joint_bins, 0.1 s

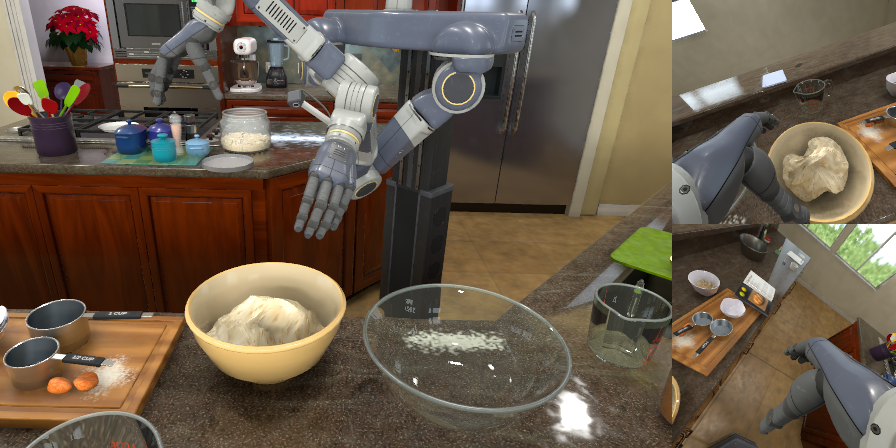R joints -56 92 49 80 -91 -99 21, 530 -98 1329, 0 14 -99, 71 -70 -10, 96, tips 15 -12 123, 21 106 124, 4 106 125, -13 107 122, -28 104 102. L joints -56 45 60 119 -45 -82 20, 511 214 1170, 38 -16 -91, -66 -74 -14, 96, tips 14 25 116, 21 -118 117, 4 -119 118, -13 -119 114, -28 -113 96. Torso joints 729. Camera 982 764 1479, -65 -65 -40, -71 70 2

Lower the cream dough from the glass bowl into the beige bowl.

128 128 128 128 128 128 128 255 128 128 128 128 128 128 128 128 128 128 128 128 128 128 128 128 128 128 128 127 128 128 255 128 128 128 128 128 128 128 128 128 128 128 128 128 128 128 128
